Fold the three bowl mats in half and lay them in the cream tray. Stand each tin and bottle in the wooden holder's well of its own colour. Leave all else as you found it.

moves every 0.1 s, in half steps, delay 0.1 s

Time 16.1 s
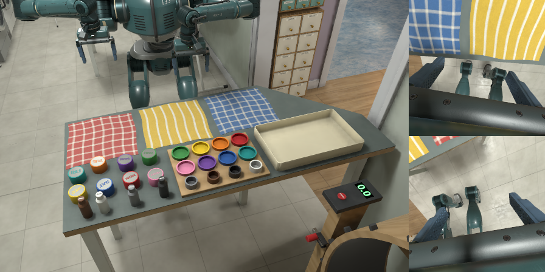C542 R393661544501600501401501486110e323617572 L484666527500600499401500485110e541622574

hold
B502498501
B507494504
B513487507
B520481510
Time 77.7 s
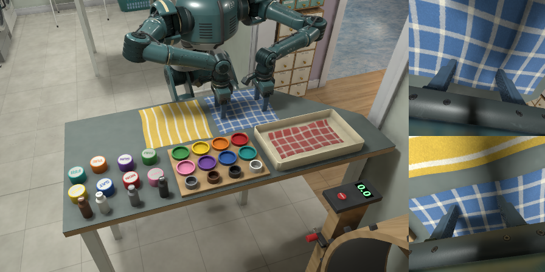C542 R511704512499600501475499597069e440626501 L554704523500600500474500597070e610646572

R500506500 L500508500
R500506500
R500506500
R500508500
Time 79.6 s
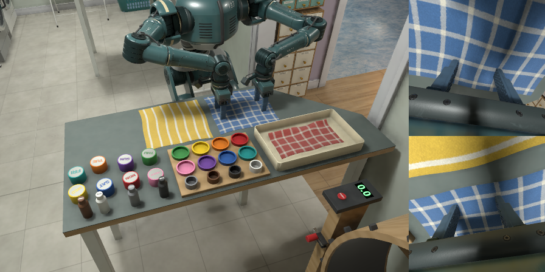C542 R511705512500600501475499597060e441627501 L554704523500600499474501597060e610646572

L501506501
R499508501
R499508501500500500492 L501508499500500500492
R499506501
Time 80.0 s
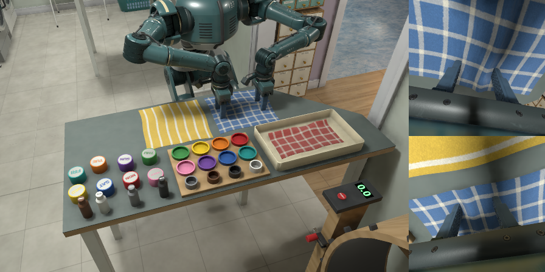C542 R511705512500600501475499597051e441627501 L554704523500600499474501597051e610646572

L501506499
hold
R499506499501500501490 L501506501501500499490
hold
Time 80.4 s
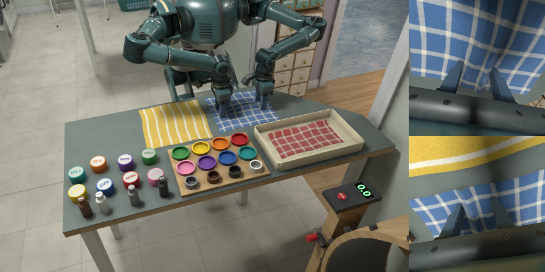C542 R511705512500600501475499597039e441627501 L554704523500600500475501597039e610646572

R500506500500500500490 L500508500
R499508501
L500506500501500501492
hold
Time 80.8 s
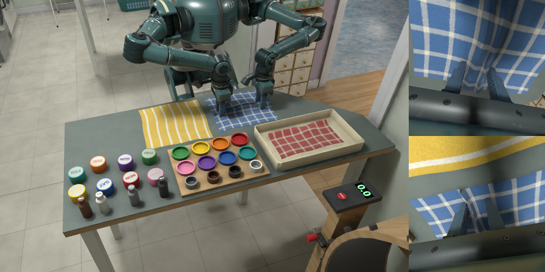C542 R511705512500600501475499597030e441627501 L554704523500600500475500597031e609646572

R497506500 L501508501500500500500
hold
R500506500501500501493 L501508501500500500492
hold
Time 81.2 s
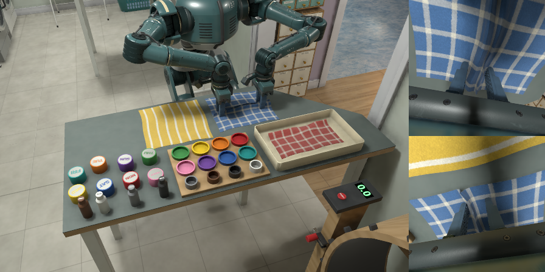C542 R511705512500600501475499597029e441627501 L554704523500600499475501597024e610646572

hold
R497506500 L501506499
R497508500500500500490 L501506499501500499490
hold
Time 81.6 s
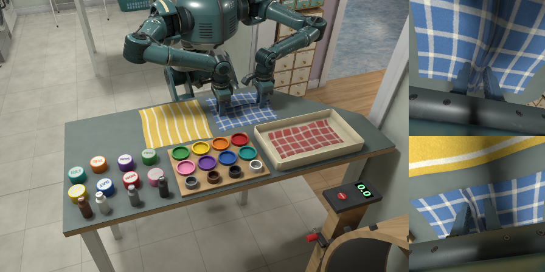C542 R511705512500600501475499597016e441627501 L554704523500600499475501597015e609646572

R499506501 L501508501
hold
R499506501501500501493 L501508501501500501492
R497506500501500501493 L500506500501500501492
hold
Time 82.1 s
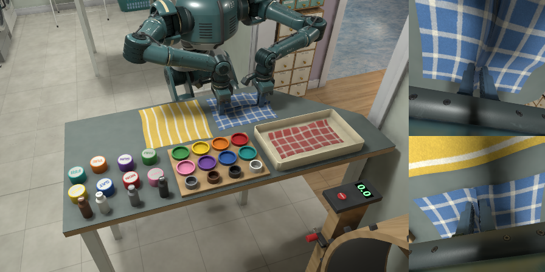C542 R511705512500600501475499597008e441627501 L554704522500600499475500597005e610646572

R497508503 L501508501
hold
hold
R497506503
hold
L501506501
R497508503
hold
hold
R497506503 L501508501
hold
hold
R497508503
hold
L501506501
R497506503
L501508501
hold
R497508503
L501506501
hold
R497506503 L501508501
hold
hold
R497508503
L501506501
hold
R497506503 L501508501
hold
hold
hold
R497508503 L501506501
hold
hold
R497506503 L501508501
hold
hold
R497508503
L501506501
hold
R497506503 L501508501
hold
hold
hold
R497508503 L501506501
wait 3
L501508501
hold
hold
R499500501500500500505
R497498503501500501523
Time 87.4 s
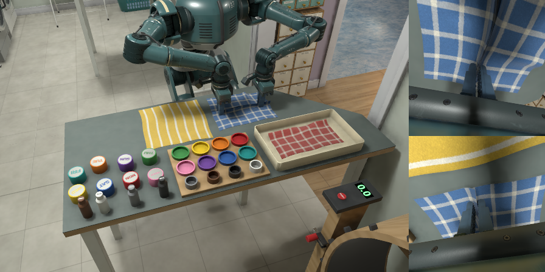C542 R511705512500600501475499597008e441627501 L554704522500600499475501597005e610646572

R499494501
R500492500500500500527
R500494506
R500498511
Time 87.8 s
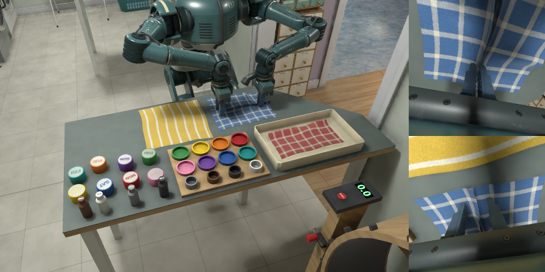C542 R511704512500600501475499597043e440626501 L554704522500600499475501597005e610646572

R500500508
hold
hold
hold
R501504499
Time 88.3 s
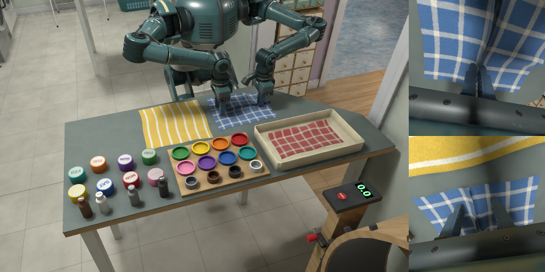C542 R511704514500600501475499597048e440626501 L554704522500600499475501597005e610646572

R503508497
R501508499
R500508500
R500508500
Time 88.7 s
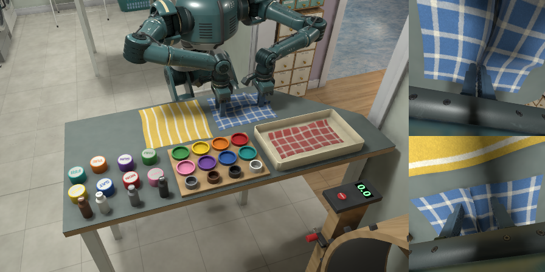C542 R511705513500600501475499597048e441627501 L554704522500600499475500597005e610646572

R500508500
R500510500
hold
R500508500
hold
hold
R500506500
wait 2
R500506500501500499492
R500508500
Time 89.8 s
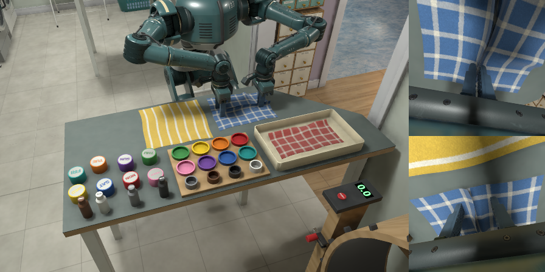C542 R511705513500600501475499597048e441627501 L554704522500600499475501597005e610646572

hold
hold
R500506500501500501490
hold
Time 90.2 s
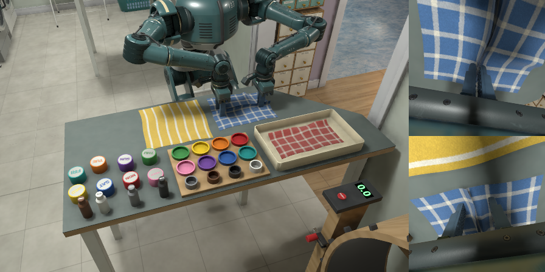C542 R511705513500600501475499597032e441627501 L554704522500600499475501597005e610646572

hold
R499508501
R499508501500500500491
hold
hold
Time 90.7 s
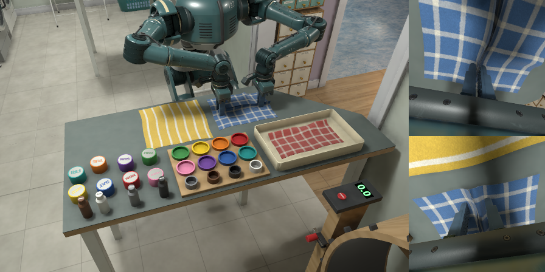C542 R511705513500600501475499597024e441627501 L554704522500600499475501597005e610646572

hold
R500506500501500501490
hold
hold
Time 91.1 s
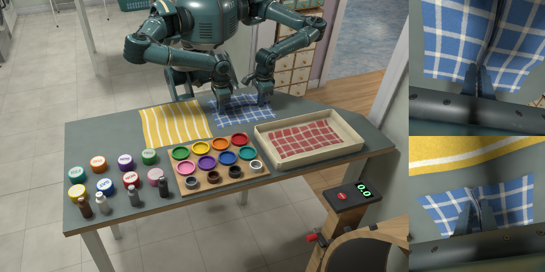C542 R511705513500600501475499597015e441627501 L554704522500600499475501597005e610646572

R499508501
R499508501500500500492
R499508501500500500492
R499506499
hold
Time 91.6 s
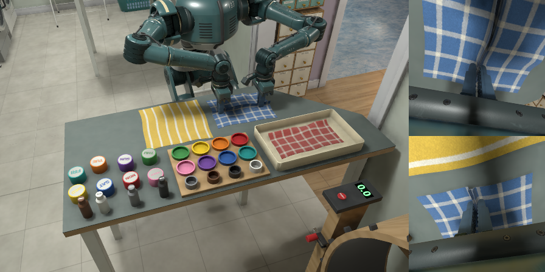C542 R511705514500600501475499597006e441627501 L554704522500600499475501597005e610646572

R499508499
hold
hold
R499506499
hold
R499508499
hold
hold
R499506499
hold
R499508499
hold
hold
R499506499
hold
R499508499
hold
hold
hold
R499506499
hold
hold
R499508499
hold
hold
hold
R499506499
hold
R499508499
hold
hold
R499506499
hold
R499508499
hold
hold
hold
R499506499
hold
hold
R499508499
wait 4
R499506499
hold
hold
R499504499 L501506501
R499502499 L501504501
L501502501
R499498499500500500495 L501500501501500499495
L500498500
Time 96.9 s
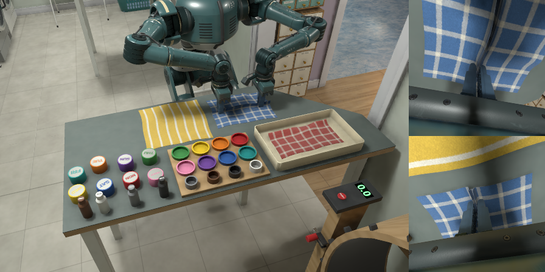C542 R511705514500600501475499597004e440627501 L554704523500600500475500597004e610646572

R501496499 L500496500
R500496500 L500494500
R500496500
R500496500 L500496500
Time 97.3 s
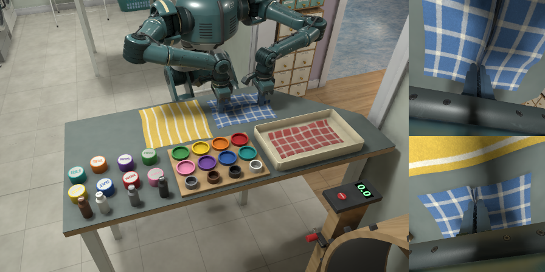C542 R511704513500600501475499597003e440627501 L554703523500600500475500597003e609646572

R500496500 L500496500
hold
hold
hold
R500490500 L500490500
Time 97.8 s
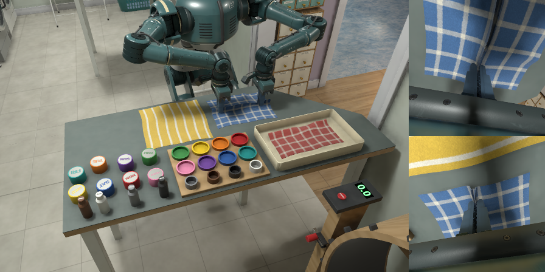C542 R511703514500600501475499597003e440627501 L554703523500600500475500597003e610645572

R500480500 L500480503
R499468499 L499468504
R500458497 L500458503
R501450499 L500450503
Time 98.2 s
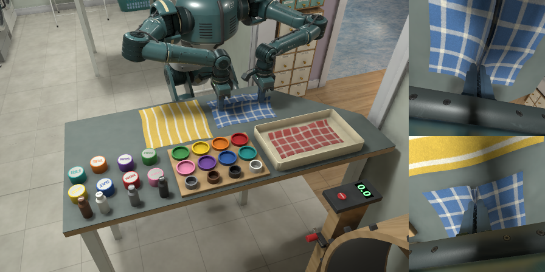C542 R511698513500600501474499597003e439624502 L554697523500600500475500597003e610642572

R501448499 L500446503500498500500
R500446497 L500448503
R500448494 L500448500
R501450496499498501500 L501450499
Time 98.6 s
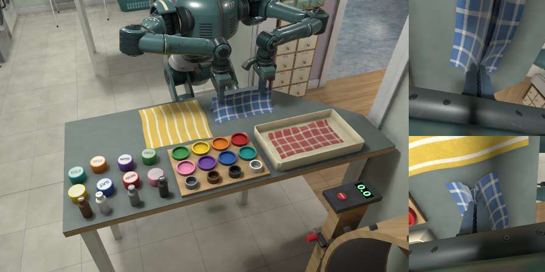C542 R511686513500600501474499597003e437619503 L553685524500600500474500597003e610637572

R504452493e502472507 L504452496500498500500
R511450488497498500500 L513450493
R519448483496498499500 L521448487497498500500
R528452477496498499500 L529452481496496499500e506468511
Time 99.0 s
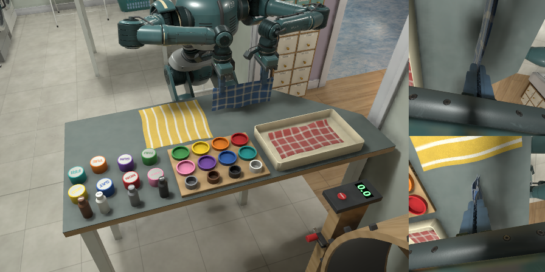C542 R513675511500600499473501596003e439613505 L555674523500600499473501596003e610631572

R535454472494498500500 L536454476493496499500
R536462471493498499500 L539462474491498497500
R537472469493498499500 L542470471493498496500
R536484468493498499500 L542482471493500496500
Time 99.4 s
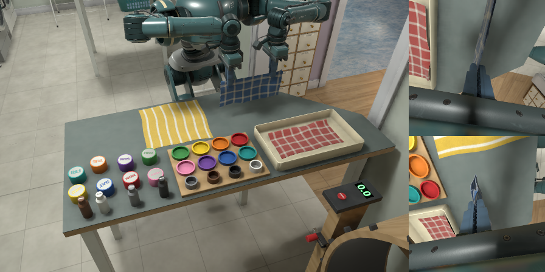C542 R521665505501600495471505596003e446610505 L563665517501600494471506596003e611626575

R536492468491498497500 L540494472493500496500
R539496468491500497500 L543498472493500496500
R542498465490500499500 L546498469491500497500
R544500465490500499500e541494503 L549500466491500497500
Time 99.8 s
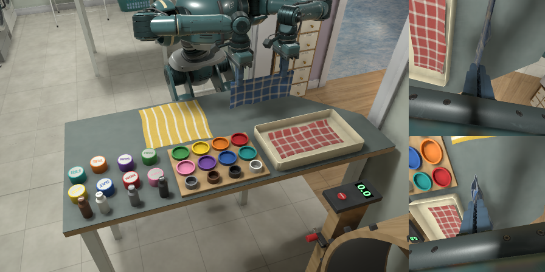C542 R530663498503599490471511595003e454610505 L572662511503599488471512595003e613626576

R546500463489500497500e540494505 L552500466490500496500
R547498462489500497500 L553500465490500496500
R546500461489500497500 L551500463489498495500
R546500458487500496500 L551500461489498495500
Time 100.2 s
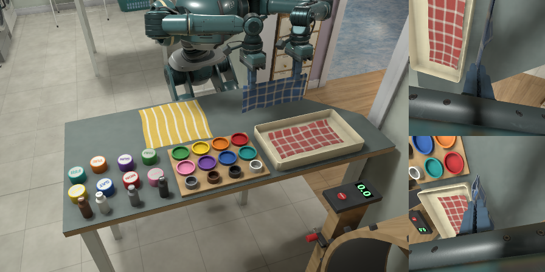C542 R541662490505598482471519594003e464609506 L583662503505598481471520594003e614627577

R546500458487502496500 L550500459489500495500
R543502458486502498500 L547500456489500495500
R540502455486500498500 L544502456489500495500
R536500454487500496500 L539502457486500495500e497496497
